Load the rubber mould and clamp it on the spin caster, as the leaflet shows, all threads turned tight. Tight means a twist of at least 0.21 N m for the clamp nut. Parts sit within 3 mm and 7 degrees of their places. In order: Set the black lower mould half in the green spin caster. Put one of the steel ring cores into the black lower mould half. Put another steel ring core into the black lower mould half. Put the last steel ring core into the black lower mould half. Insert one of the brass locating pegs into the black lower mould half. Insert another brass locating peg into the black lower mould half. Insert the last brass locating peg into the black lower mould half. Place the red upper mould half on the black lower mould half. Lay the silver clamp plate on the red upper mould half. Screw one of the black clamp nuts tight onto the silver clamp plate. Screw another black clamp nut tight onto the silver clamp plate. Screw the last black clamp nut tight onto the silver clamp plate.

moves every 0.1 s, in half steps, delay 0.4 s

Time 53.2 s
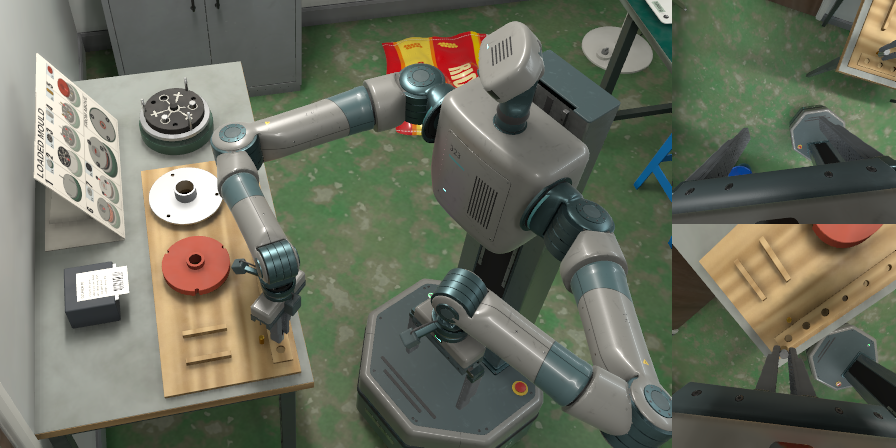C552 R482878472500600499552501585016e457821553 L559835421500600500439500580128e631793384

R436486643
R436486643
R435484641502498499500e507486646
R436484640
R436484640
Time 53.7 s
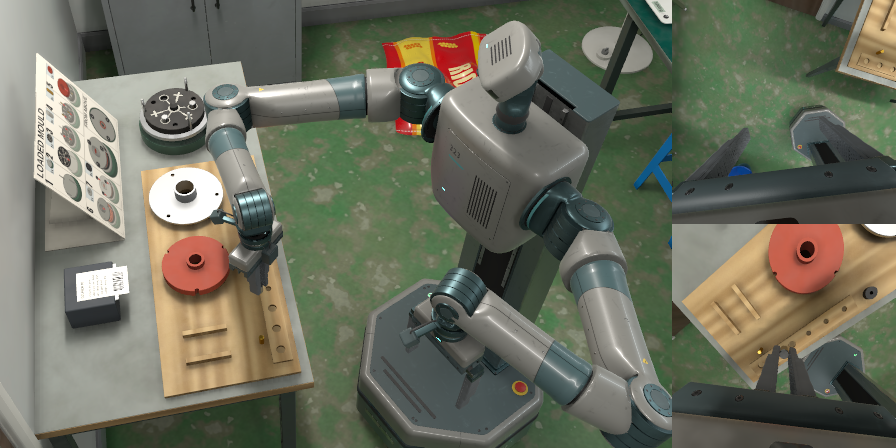C552 R468874502500600499552501586016e452820582 L559835421500600500439500580128e631793384

R439486640
R436486640
R436484640
R436484640501498502500
R436484640
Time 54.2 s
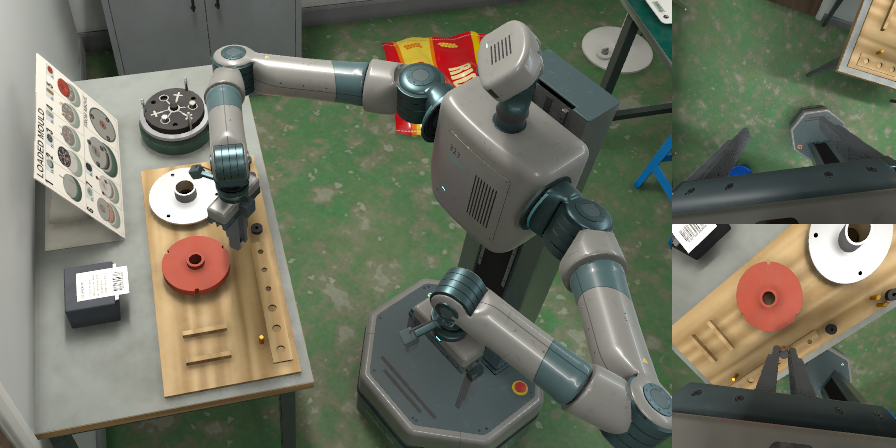C552 R455872530501600500551500586016e455817611 L559835421500600500439500580128e631793384

R438484639
R438484639
R438484639
R436484640
R436484640
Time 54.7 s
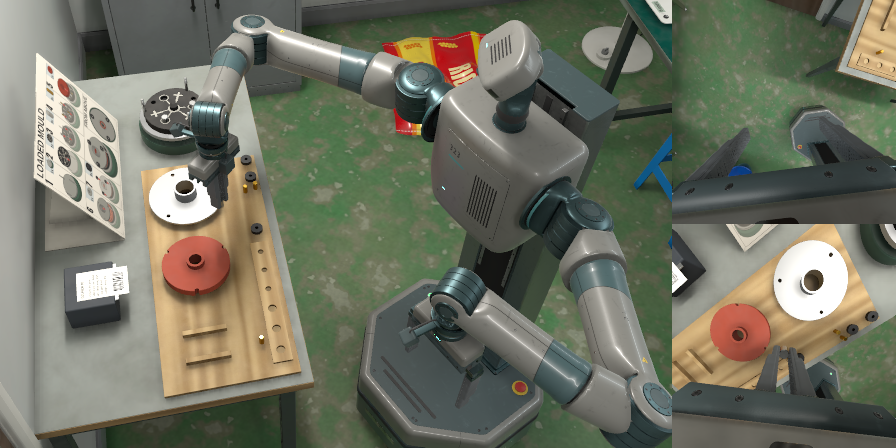C552 R443869554500600500550500586016e465816636 L559835421500600500439500580128e631793384

R438486639501498502500
R438488639
R438488639
R438490639
R438490639
